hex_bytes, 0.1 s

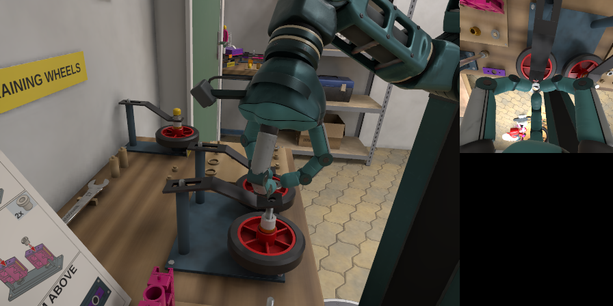R 65 204 329, 0 100 -1, 46 0 89, 16, tips 0 -17 136, 13 8 137, -14 8 136. Base. Camera 329, 2 43 90, 100 -4 0

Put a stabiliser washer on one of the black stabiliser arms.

8288637C6800800800FE4800800800800800800800800800800800800
